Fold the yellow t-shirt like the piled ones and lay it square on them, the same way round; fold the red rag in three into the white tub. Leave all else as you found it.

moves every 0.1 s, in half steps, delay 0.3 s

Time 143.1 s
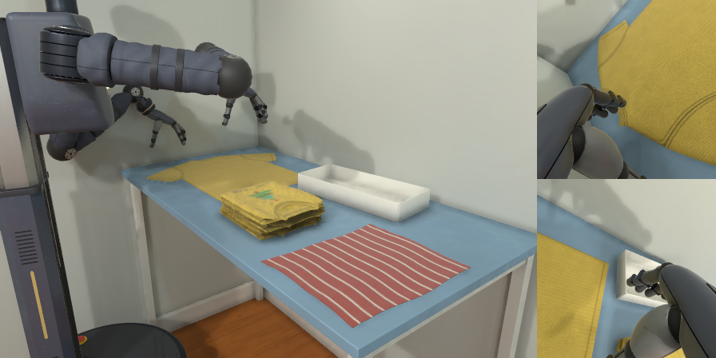C517 R483554570500600500594500534096t515488623i521606624m504606625r487607622l472604602e483515484 L405586640500600500406500466096t515512623i521394624m504394625r487393622l472396602e329576589

hold
R500494500 L500494500
R500480500e500482500 L500480500e500482500
R500464500e500464500 L500464500e500464500
R500452500e500454500 L500452500e499456503
R499450498e500454500 L499450498e501458506
R500452500e500456500 L500452500e500460504
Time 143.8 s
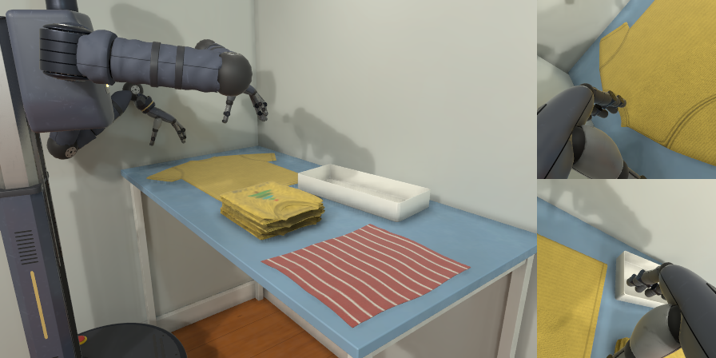C517 R483551570500600500594500534096t515488623i521606624m504606625r487607622l472604602e483514484 L405583640500600500406500466096t515512623i521394624m504394625r487393622l472396602e329575589

R500460500e500460500 L500460500e500460500
R500466500e500462500 L500466500e500460496
R500478500e499470498 L500478500e498462489
hold
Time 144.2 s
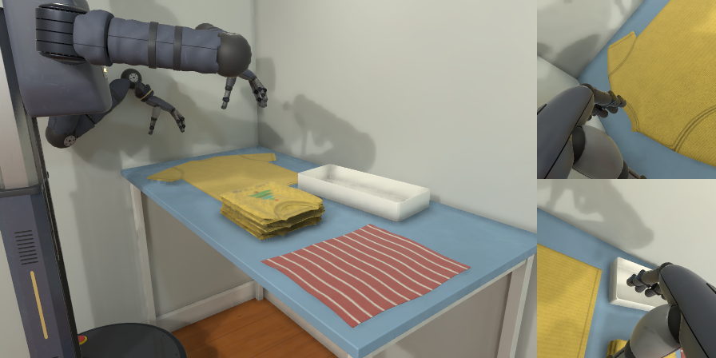C517 R483540570500600500594500534096t515488623i521606624m504606625r487607622l472604602e483504484 L405573640500600500406500466096t515512623i521394624m504394625r487393622l472396602e329566590

hold
R500500500
L500498500
hold
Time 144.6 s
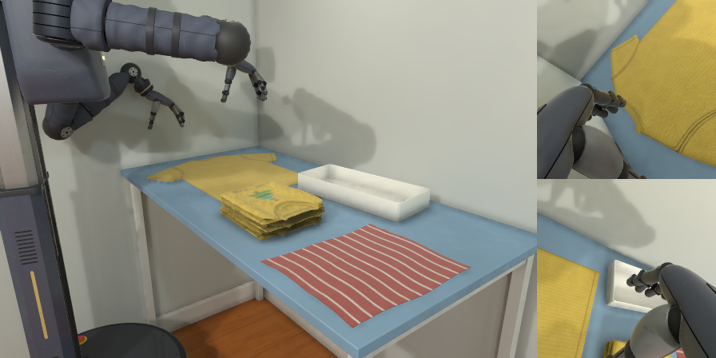C517 R483537570500600500594500534096t515488623i521606624m504606625r487607622l472604602e482498484 L405569640500600500406500466096t515512623i521394624m504394625r487393622l472396602e329559589

Rt500502500i500499500r500498500l500498501 Lt500498500i500501500r500503500l500502501
R498502497t500507502i500496501m500498500 L501502497500498500500t500493502i500504501m500502500
R494506494t500504501i500496501m500495500r500495500l500497502 L501506497500496500500t500496501i500504501m500505500r500505500l500503502
R492512491500498500500 L501510494500494500500r500503500e492498491
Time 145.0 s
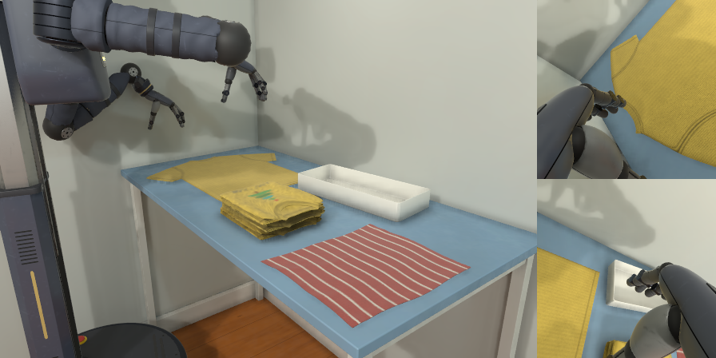C517 R483537570500600500594500534096t515488623i521606624m504606625r487607622l472604602e483498484 L405569640500600500406500466096t515512623i521394624m504394625r487393622l472396602e329559589

R490516487500496500500t500502500i500496500m500495500r500495500 L501514490500492500500t500498500i500504500m500505500r500504500e485496488
R486520485500496500500t500504501i500497501m500499500l500498501 L502518487500488500500t500495501i500503501m500501500l500502501e486496481
R484526482500496500500t500502500i500499500m500498500r500499500l500499500 L502522485500486500500t500498500i500501500m500502500l500501500e485494476
R481532481500496500500t500504501i500498500r500497500l500497502 L503526482500484500500t500496501i500502500r500503500l500503502e480490475
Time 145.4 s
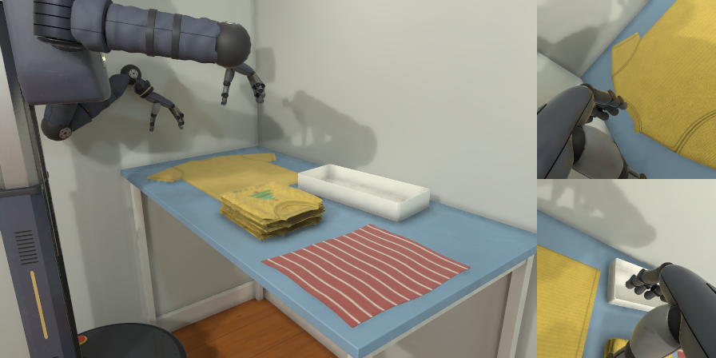C517 R482539568500600500594500535094t515493624i521601625m504602625r488602622l472601604e483499483 L405571639500600500407500463094t515507624i521399625m504398625r488398622l472399604e329559587

R480536479500496500500t500512502i500493501m500496500r500495500l500496502 L503528479500482500500t500488502i500507501m500504500r500505500l500504502e477490474
R479540478500494500500t500503500i500496500m500495500l500501500 L504530476500480500500t500497500i500504500m500505500r500505500l500499500e480490472
R479544478500494500500i500497500m500495500r500495500l500499501 L505532474502478499500i500503500m500505500r500505500l500501501e484492467
R479550478500494500500t500496498i500499499m500495500l501497501 L503532470502476499500t500504498i500501499m500505500l501503501e487492464
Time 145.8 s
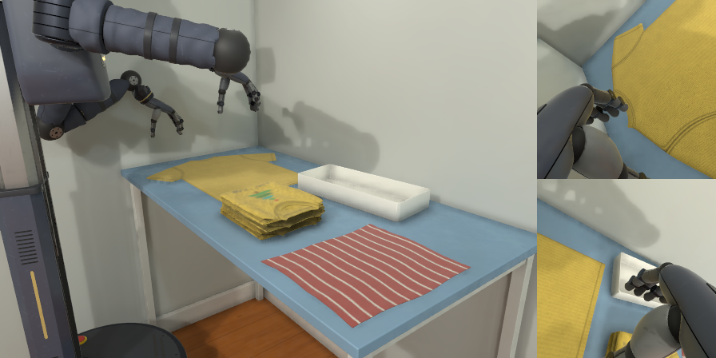C517 R478545565500600500593500538087t515497625i521597626m504599625r488598622l472599605e482502479 L405576635500600500412500453086t515503625i521403626m504401625r488402622l472401605e325557583

R479554478500492500500t500500499i500498499m500495500r500495500l501494503 L503532467500476500500t500500499i500502499m500505500r500505500l501506503e493494462
R480556479500492500500t500502499i500497499m500495500l500499501 L503530467500476500500t500498499i500503499m500505500l500501501e496496460
R483558480500492500500t500504500i500495500m500495500r500495500l500495502 L502528466500474500500t500496500i500505500m500505500r500505500l500505502e500496458
R484560482500494500500t500505500i500495500m500495500 L503526463500474500500t500495500i500505500m500504500e501496457
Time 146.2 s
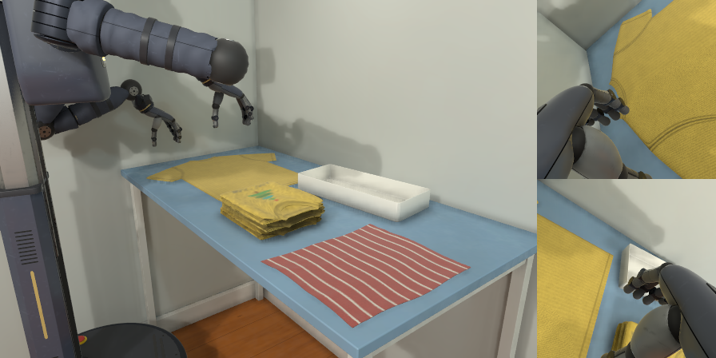C517 R473555560500600500591500542078t515500625i521593626m504593625r488592622l472595607e481507474 L406583630500600500421500438078t515500625i521407626m504407625r488408622l472405607e321556576

R485560483500494500500t500506500i500493500m500495500r500495500 L505524462500476500500t500494500i500507500m500505500r500505500e502494458
R486560485500492500500m500496500l500495501 L502522461500476500500m500504500l500505501e503494460
R489560486500492500500t500505500i500495500m500495500r500495500 L502520461500476500500t500495500i500505500m500505500r500505500e504494465
R493560488500494500500t500505500l500496500 L503518463500478500500t500495500m500504500l500504500e504496469
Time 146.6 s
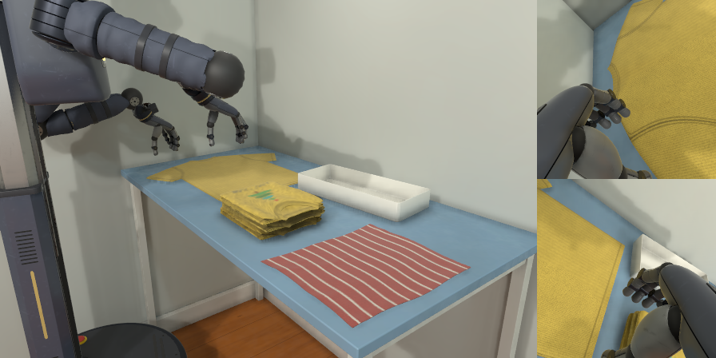C517 R469568556500600500588500547068t515504624i521587625m504587625r488587622l472590609e479513469 L407589622500600500435500424068t515495624i521413625m504413625r488413621l472410609e321555567

R495556492500494500500t500505500i500495500m500495500r500495500l500497500 L501514464500478500500t500495500i500505500m500505500r500505500l500503500e503496475
R496552493500494500500t500505500r500497500l500497500 L500512467500480500500t500496500r500503500l500503500e501496483
R496548493t500504500i500495500m500495500r500495500l500496500 L500510469500482500500t500496500i500505500m500505500r500505500l500504500e502496487
R497542495500496500500t500504500r500497500 L501508471498484501500t500496500r500503500e503496486
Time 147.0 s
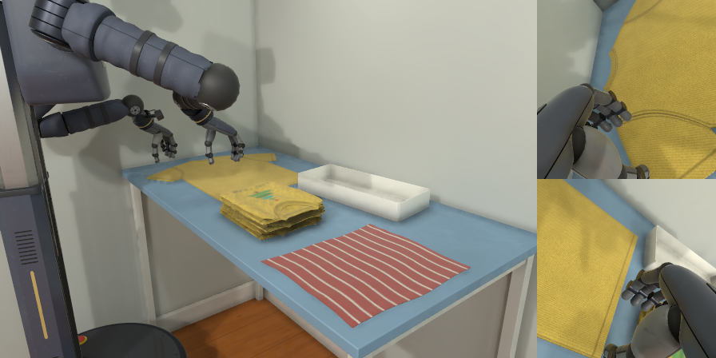C517 R467581553500600500586500552056t515511624i521581625m504581625r488582622l472585610e477519466 L407593614500600500449500414056t515489624i521419625m504419625r488418622l472415610e322553559

R496536498t500504500i500495500m500495500r500495500l500497500e504492507 L501506476498488501500t500496500i500505500m500505500r500505500l500503500e506498487
R499530498502496499500t500504500i500497500l500497500e513476518 L502504480500490500500t500496500i500503500l500503500e504498491
R500522500t500504500l500497500e513474518 L500502486500492500500t500496500l500503500e499500498
R500514500t500507500i500497500m500498500l500497500e508482514 L499502491500494500500t500493500i500503500m500502500l500503500e498502508
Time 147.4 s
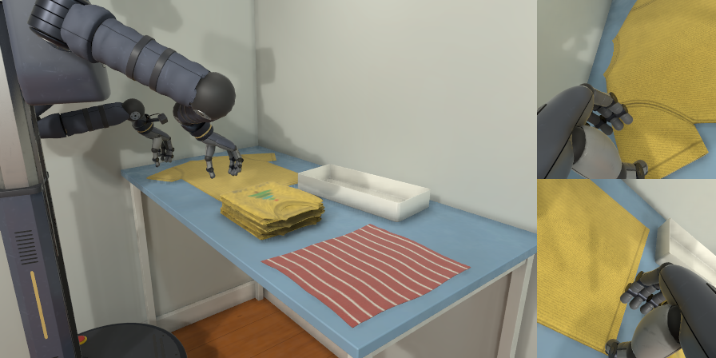C517 R466591552500600499584500555046t515516624i521576625m504576625r488577622l473580610e475523464 L407595607500600500461500408046t515484624i521424625m504424625r488423622l472420610e322552555

R500508500t500501500i500500501m499500500l500500499e505488508 L500502496t500499500i500500501m499500500l500500499e497502511
Rt499500500m500501500l500499500 Lt499500500m499500500l500501500e500502507
Rt500499500i500501500m500501500l500499500 Lt500501500i500499500m500499500l500501500
hold
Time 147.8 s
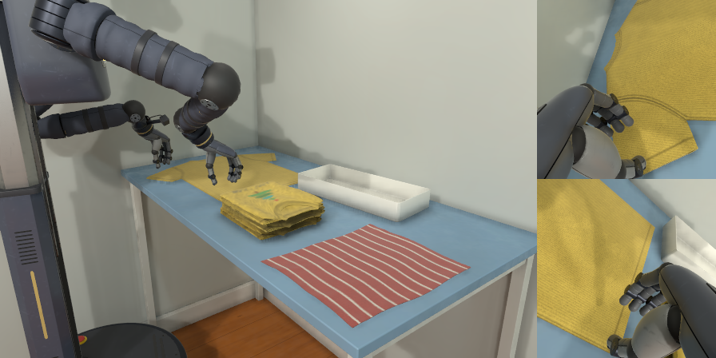C517 R466596551500600500583499556036t515521624i521572625m504573625r488574622l472577610e477519468 L407596604500600500466500406036t515479624i521428625m504427625r488426622l472423610e322552555

hold
R500502500
R502506499498498501500 L500504500e496500509
R503510501 L500510500e495500515
R503510501 L500512500e495502515
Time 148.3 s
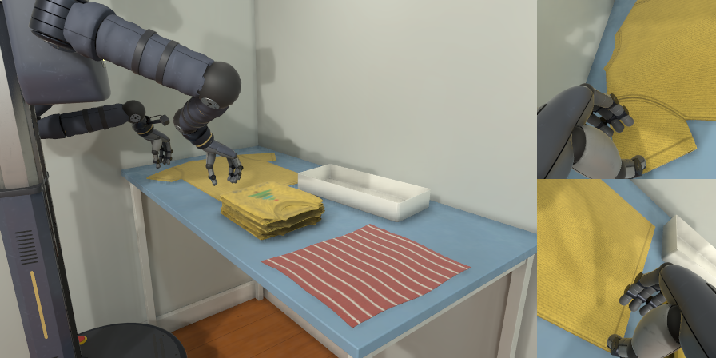C517 R466596551500600500583500556038t515521624i521573625m504574625r488574622l472576609e477518468 L408596604500600500466500406038t515479624i521427625m504426625r488426622l472424609e322553555

R503512501e503494508 L500512500e495502515
R502512499e506488513 L500510500e495502515
R503510501e506488513 L500510500e497500514
R502510499e505490511 L500512500e497500514
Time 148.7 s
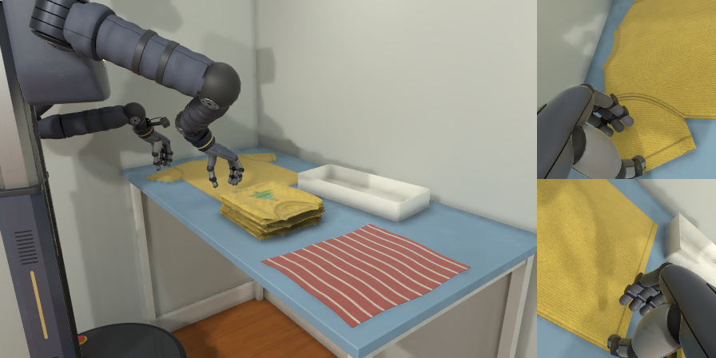C517 R467598551500600500583500556038t515521624i521573625m504574625r488574622l472576609e477519469 L408598604500600500466500406038t515479624i521427625m504426625r488426622l472424609e321553558

R503510501e503490512 L500512500e495500515
R502510499e503490512 L500510500e495502515
R500510500e504490514 L500510500e496502517
R500512500e502490515 L500510500e497502518
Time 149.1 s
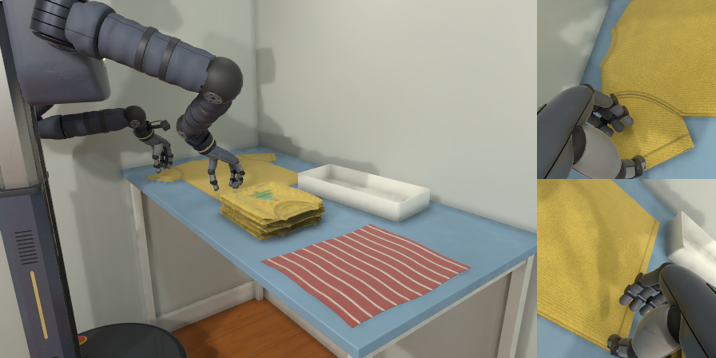C517 R467600551500600500583500556038t515521624i521573625m504574625r488574622l472576609e478516471 L408600604500600500466500406038t515479624i521427625m504426625r488426622l472424609e320553561

R502512499e503490517 L500510500e496500519
R500510500e502490515 L499510498e497500521
R500508500e501490513 L498510501e495500522
R500506500e503492512 L500508500e498502523
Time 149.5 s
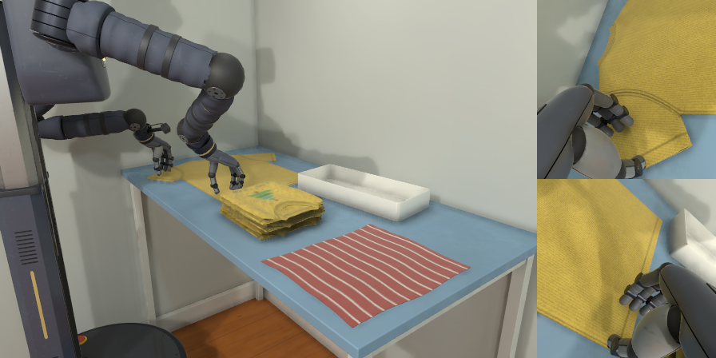C517 R468603551500600500583500556038t515521624i521573625m504574625r488574622l472576609e479514474 L408603604500600500466500406038t515479624i521427625m504426625r488426622l472424609e319553564

R500506500e502494511 L500506500e498502523
R500506500e501494509 L500506500e498500523
R500506500e501494509 L500506500e498500523
R500504500e500496507 Le498500523
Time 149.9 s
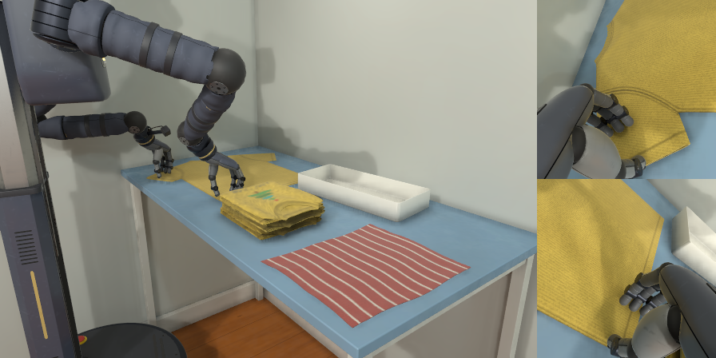C517 R468605551500600500583500556038t515521624i521573625m504574625r488574622l472576609e480512477 L408605604500600500466500406038t515479624i521427625m504426625r488426622l472424609e318553569

R500504500e500496507 L500504500e499500524
R500504500e500496507 L500504500e500500523
R500504500e500496507 L500504500e499500522
R500504500e500496507 L500504500e499500522
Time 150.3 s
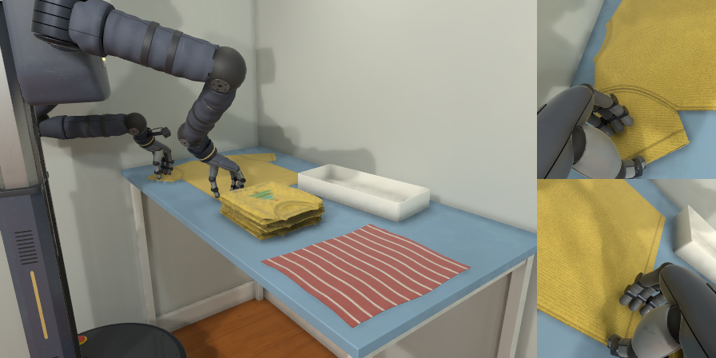C517 R468606551500600500583500556038t515521624i521573625m504574625r488574622l472576609e480511479 L408606604500600500466500406038t515479624i521427625m504426625r488426622l472424609e318553574

R500504500e501496509 L500506500e499500522
R500506500e501496509
R500500500e501500497 L500500500
Lt500501500e499500491
